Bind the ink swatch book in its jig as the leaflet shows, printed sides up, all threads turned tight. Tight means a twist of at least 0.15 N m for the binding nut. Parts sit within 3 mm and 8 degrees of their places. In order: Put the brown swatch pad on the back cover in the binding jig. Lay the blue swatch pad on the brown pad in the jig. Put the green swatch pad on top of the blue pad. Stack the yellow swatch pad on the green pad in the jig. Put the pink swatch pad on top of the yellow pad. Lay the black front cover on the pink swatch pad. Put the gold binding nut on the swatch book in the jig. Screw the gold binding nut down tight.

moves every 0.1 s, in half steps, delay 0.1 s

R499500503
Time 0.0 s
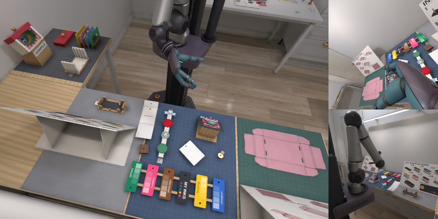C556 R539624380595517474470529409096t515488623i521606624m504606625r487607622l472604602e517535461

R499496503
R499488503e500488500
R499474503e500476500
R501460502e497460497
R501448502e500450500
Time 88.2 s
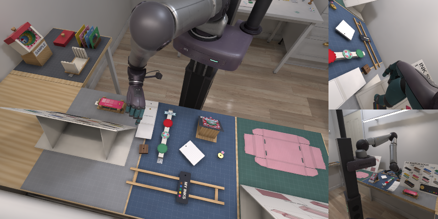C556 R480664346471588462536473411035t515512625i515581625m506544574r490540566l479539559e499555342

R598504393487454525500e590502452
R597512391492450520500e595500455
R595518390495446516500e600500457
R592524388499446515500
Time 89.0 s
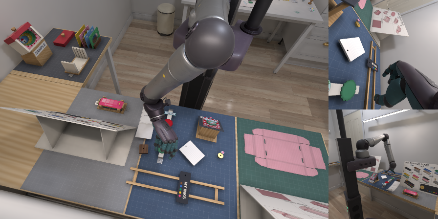C556 R509670311482581444582480446035t515512625i515581625m506544574r490540566l479539559e526555331

R592528399507446515500e588512486
R586528409506452519500e591514490
R571528427504460520500
R551528450502472518500
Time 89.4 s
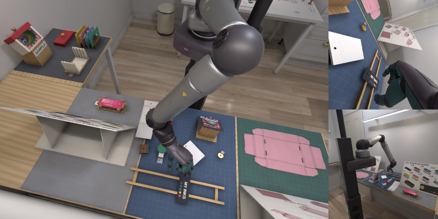C556 R526676293492582443596492474035t515512625i515581625m506544574r490540566l479539559e543557328

R529522472500482513500
R513512489
hold
hold
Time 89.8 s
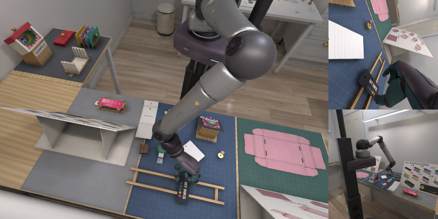C556 R529679289492582443598497482035t515512625i515581625m506544574r490540566l479539559e548559328

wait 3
R497498503
R495498504
hold
hold
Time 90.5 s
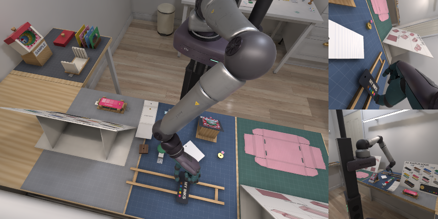C556 R529679289492582443598497482035t515512625i515581625m506544574r490540566l479539559e547559327

hold
hold
R501510502
R501522502
R501534502
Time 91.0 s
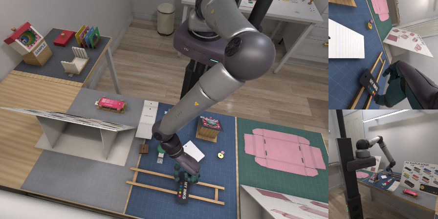C556 R529680289492582443598497482035t515512625i515581625m506544574r490540566l479539559e547559327

R501540502501500502500
R501540504
R501534504500500500500
R501526504
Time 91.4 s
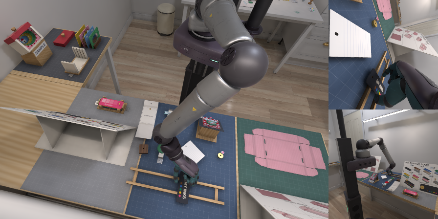C556 R529687289491582443598498482035t515512625i515581625m506544574r490540566l479539559e546566327

R501518502
hold
R499504503
hold
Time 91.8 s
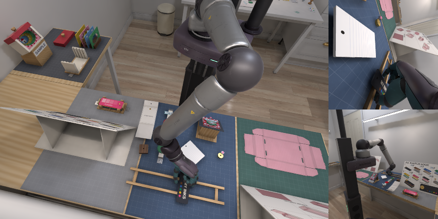C556 R530689289492582443598497482035t515512625i515581625m506544574r490540566l479539559e545568326

Rt500505500i500495500
hold
Ri500495500
Rt500504500i500495500
Rt500504500
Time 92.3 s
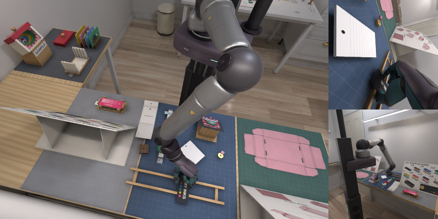C556 R529690289492582443598497482028t515517625i515575626m506544574r490540566l479539559e545568326

Rt500502500i500498500
Rt501506499i501494499m500500499r500500498l500500499
Rt501509498i501490498m500500497r500500497l500500497
Rl501500497
Rt501511498i501490498m500500497r500500497
Rt500511499m500500497r500500497l501501498
Rm500500497l500500498
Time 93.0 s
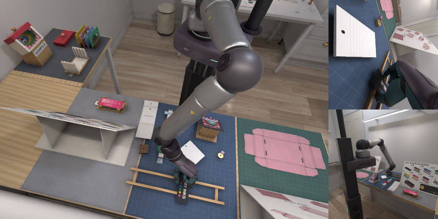C556 R529690289492582443598497482026t515518624i515574625m506544570r490540562l479540556e545568326

Rt500510499m500500497r500500497l500500498
Rm500500497l500500498
hold
R499490503m500500497r500501497l500501498
R499478504
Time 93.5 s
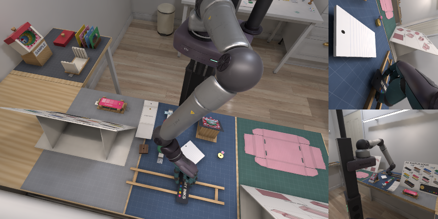C556 R529690289492582443598497482026t515518624i515574625m506544566r490540560l479540554e545568326

R495462516501500502500
R485454538503500503500m500501498r500501498l500501499
R471450568503504503500
R460454597505510503500e496460506
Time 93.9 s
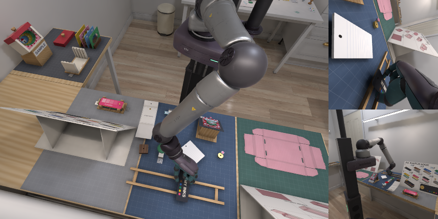C556 R528684292490582444598499481027t515518624i515574625m506544564r490541557l478541552e546561327

R450460619507518502500r500502499
R444464632506524498500
R441470637505530496500
R439474637503536495500
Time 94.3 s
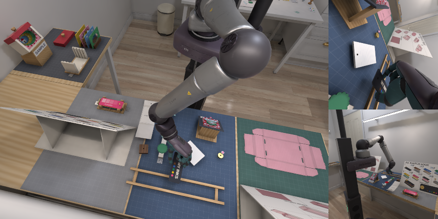C556 R520677311485584448596500472027t515518624i515574625m506545563r490543556l478542551e541557328

R441476637503540495500
R441478637504546494500e421514509
R440480633504550494500e416522512
R439482629504552494500
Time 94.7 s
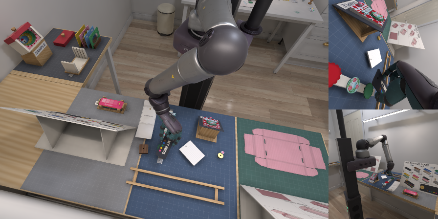C556 R511674331477585453588498453027t515518624i515574625m506545563r490543556l478542551e531558329

R435486624503556497500
R429488617502558499500
R422490611502560499500
R416494605501560502500
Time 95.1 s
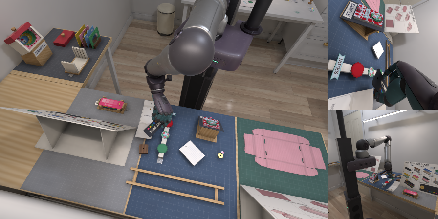C556 R498671354464587465566497425027t515518624i515574625m506545563r490543556l478542551e511563334

R409496595499560503500e400522549
R399498585500560506500e413516551
R389502573501560508500
R380504564501558510500
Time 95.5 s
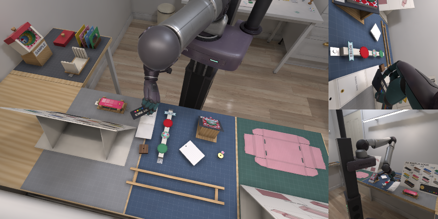C556 R482671369453586479538498407027t515518624i515574625m506545563r490543556l478542551e495566342

R373506556501556510500
R366508547502556512500t502511499l500500499
R370512540500552513500
R380514532499548515500
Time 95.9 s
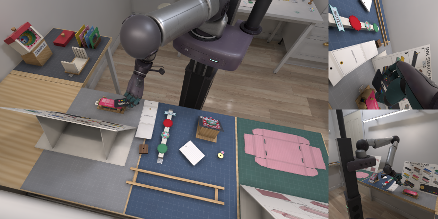C556 R461672379445583496506500400027t515518625i515574625m506545563r490543556l478542551e486563350

R402516523498542513500
R429516514497532509500
R456514508498522507500t500510498
hold
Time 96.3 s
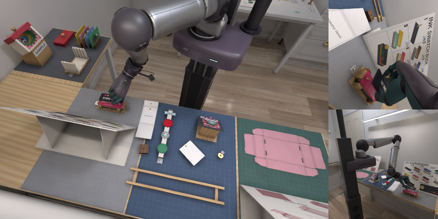C556 R445675383440579508484498401027t516518625i515574625m506545563r490544556l478542550e482563353

R494504500499504503500
hold
hold
hold
